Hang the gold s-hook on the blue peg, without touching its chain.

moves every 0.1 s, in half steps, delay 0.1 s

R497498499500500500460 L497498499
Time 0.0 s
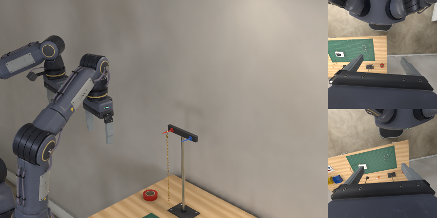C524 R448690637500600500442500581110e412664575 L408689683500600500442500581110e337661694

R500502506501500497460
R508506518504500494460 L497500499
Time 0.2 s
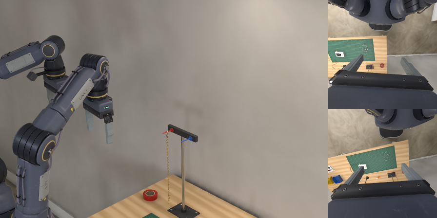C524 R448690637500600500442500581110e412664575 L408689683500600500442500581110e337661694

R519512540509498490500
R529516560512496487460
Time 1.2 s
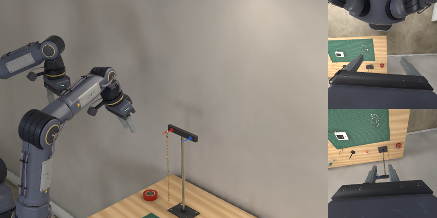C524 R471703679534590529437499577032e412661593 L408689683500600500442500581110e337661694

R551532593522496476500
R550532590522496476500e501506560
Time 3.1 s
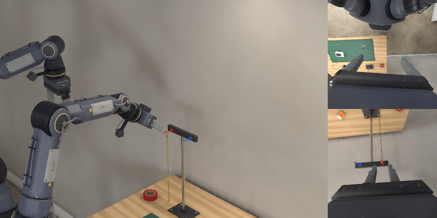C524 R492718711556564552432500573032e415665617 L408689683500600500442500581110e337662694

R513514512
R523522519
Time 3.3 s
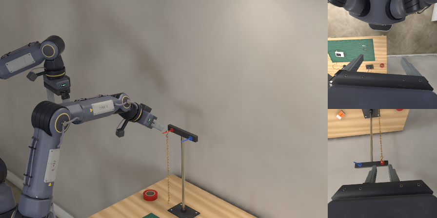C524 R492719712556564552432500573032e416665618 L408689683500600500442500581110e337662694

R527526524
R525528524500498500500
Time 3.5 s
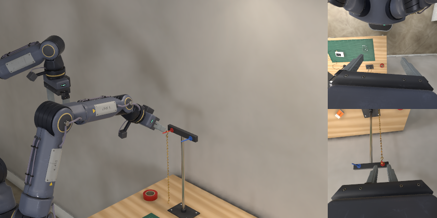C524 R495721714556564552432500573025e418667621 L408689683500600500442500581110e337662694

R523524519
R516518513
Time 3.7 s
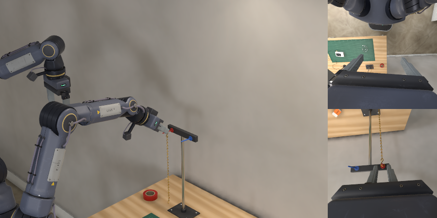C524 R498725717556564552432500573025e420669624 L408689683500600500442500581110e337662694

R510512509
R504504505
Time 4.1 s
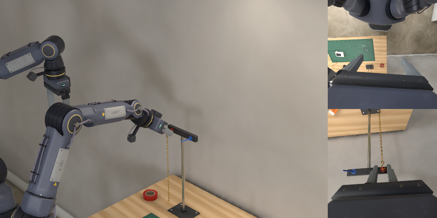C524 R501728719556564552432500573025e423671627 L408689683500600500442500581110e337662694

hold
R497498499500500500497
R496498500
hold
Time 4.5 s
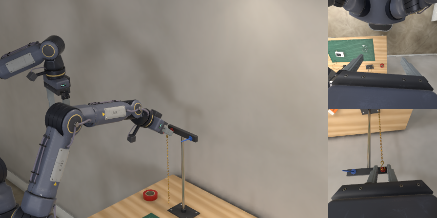C524 R501728719556564552432500573025e423671628 L408689683500600500442500581110e337662694

R497498499500500500497
hold
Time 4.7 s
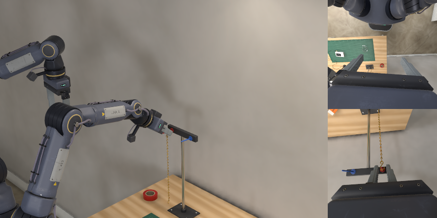C524 R501728719556564552432500573022e422671628 L408689683500600500442500581110e337662694

R499498498500500500497
hold
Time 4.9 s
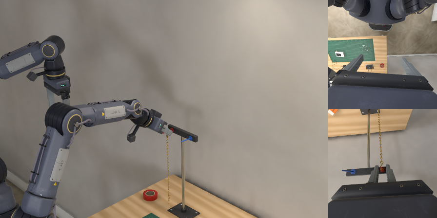C524 R501728719556564552432500573020e422671628 L408689683500600500442500581110e337662694

R497498499502500499497
hold
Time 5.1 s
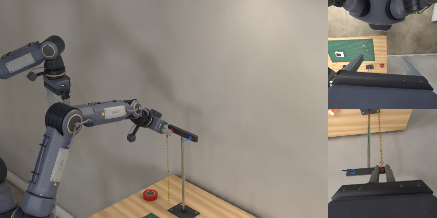C524 R501728719556565552432500573017e423671628 L408689683500600500442500581110e337662694

R499498498500500500497
R499498498
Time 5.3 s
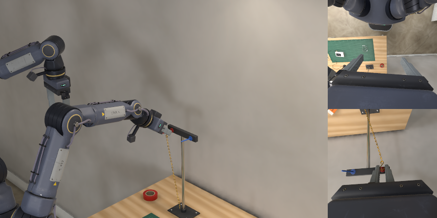C524 R501728719556564553432500573014e422671628 L408689683500600500442500581110e337662694

hold
hold
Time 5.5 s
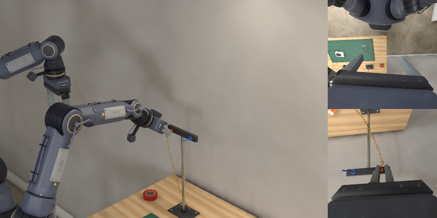C524 R501728719556564552432500573013e423671628 L408689683500600500442500581110e337662694

hold
hold
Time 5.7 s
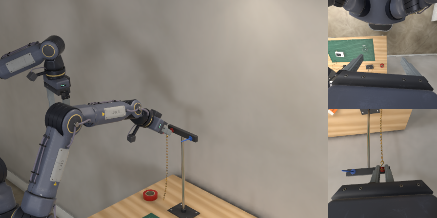C524 R501728719556564552432500573013e423671628 L408689683500600500442500581110e337662694

hold
R497494497
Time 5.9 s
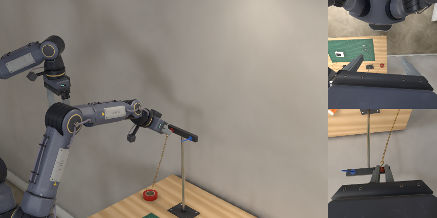C524 R501728719556564552432500573013e423671628 L408689683500600500442500581110e337662694

R496492495
R489492489
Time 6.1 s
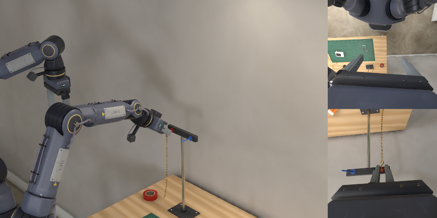C524 R501728719556564552432500573013e422671627 L408689683500600500442500581110e337662694

R482496483
R476496478
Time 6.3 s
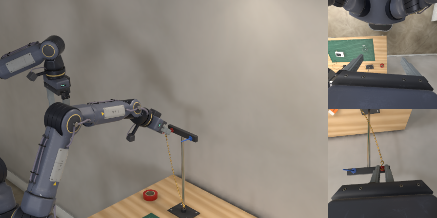C524 R500727719556564552432500573013e422670627 L408689683500600500442500581110e337662694

R473494472
R477494471
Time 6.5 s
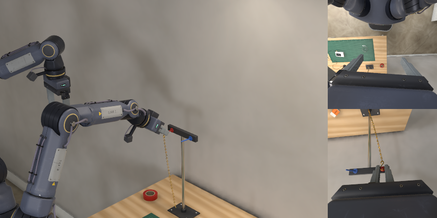C524 R498727716556564552432500573013e420669624 L408689683500600500442500581110e337662694

R485496469
R495498467
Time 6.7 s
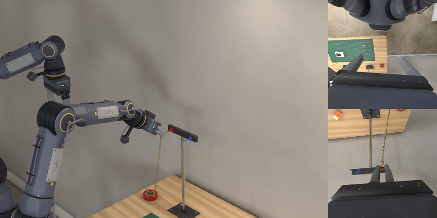C524 R495726713556564553431500573013e418667621 L408689683500600500442500581110e337662694

R505498465
R515498463
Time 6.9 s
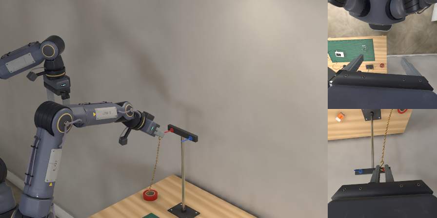C524 R494726710556564553431500573013e417666618 L408689683500600500442500581110e337662694

R523498462
R530498462
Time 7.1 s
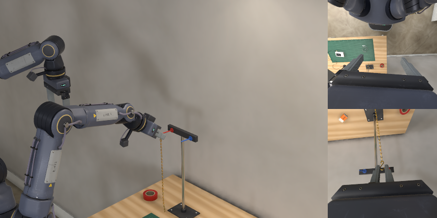C524 R496726706556564552432500573013e418665616 L408689683500600500442500581110e337662694

R532498461
R533498465
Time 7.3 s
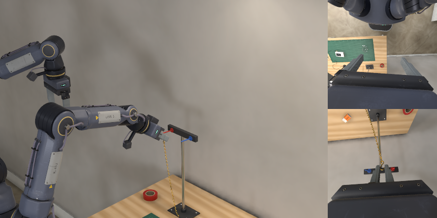C524 R499726702556564552432500573013e420665613 L408689683500600500442500581110e337662694

R534498471
R534498477
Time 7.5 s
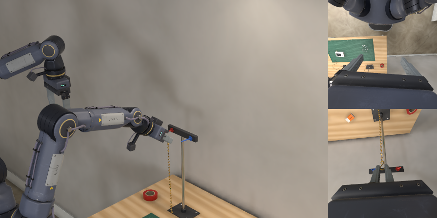C524 R503726698556564552432500573013e422665610 L408689683500600500442500581110e337662694

R533500484
R526500494
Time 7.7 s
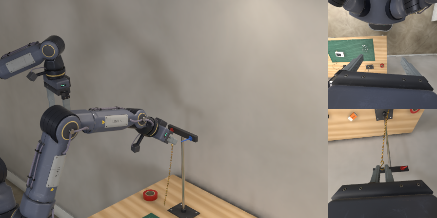C524 R507726696556564552432500573013e424666609 L408689683500600500442500581110e337662694

R517500499
R509498501
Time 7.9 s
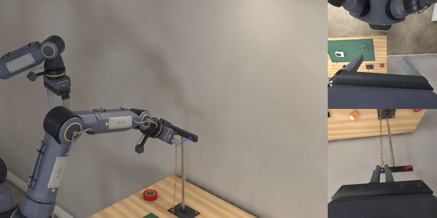C524 R510726695556564552432500573013e426667609 L408689683500600500442500581110e337662694

hold
hold
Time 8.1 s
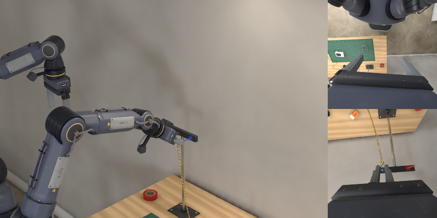C524 R511726695556564552432500573013e427667609 L408689683500600500442500581110e337662694

hold
hold
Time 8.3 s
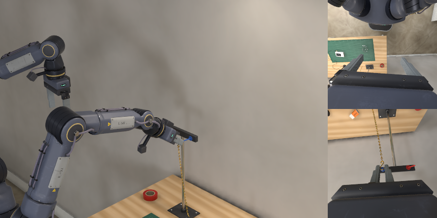C524 R511726695556564552432500573013e427667609 L408689683500600500442500581110e337662694

hold
R496498500
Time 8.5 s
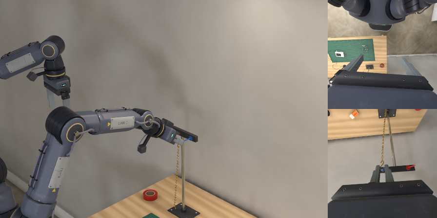C524 R511726695556564552432500573013e427667609 L408689683500600500442500581110e337662694

hold
hold
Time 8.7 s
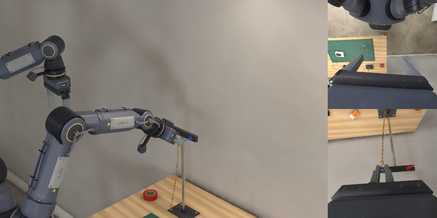C524 R511726695556564552432500573013e427667609 L408689683500600500442500581110e337662694

hold
hold
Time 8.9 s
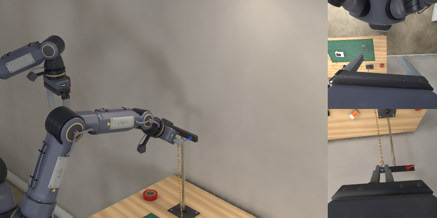C524 R511726695556564552432500573013e427667609 L408689683500600500442500581110e337662694

R503500503
R508500508
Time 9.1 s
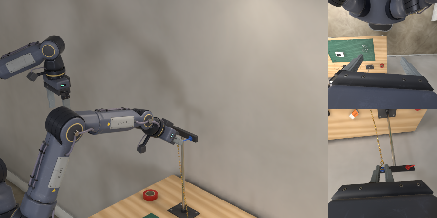C524 R511726695556564552432500573013e427667609 L408689683500600500442500581110e337662694

R512502513
R514502514
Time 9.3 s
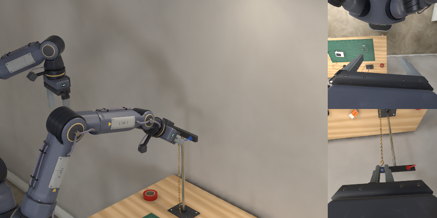C524 R512726696556564552432500573013e428668610 L408689683500600500442500581110e337662694

R516500513
R515500515
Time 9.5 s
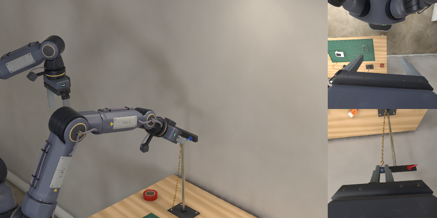C524 R514727698556564552432500573013e429668612 L408689683500600500442500581110e337662694

R512500514
R511500511
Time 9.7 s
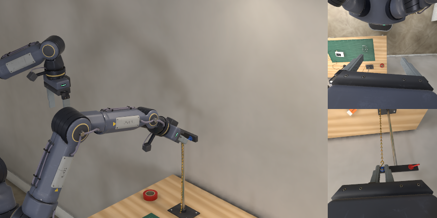C524 R516727700556564552432500573013e431670614 L408689683500600500442500581110e337662694

R507502506
R502502504
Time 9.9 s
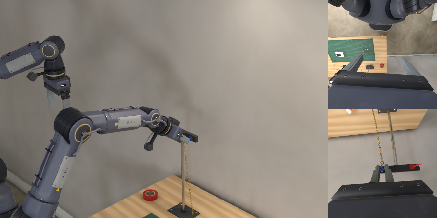C524 R517727701556564552432500573013e432670615 L408689683500600500442500581110e337662694

hold
hold
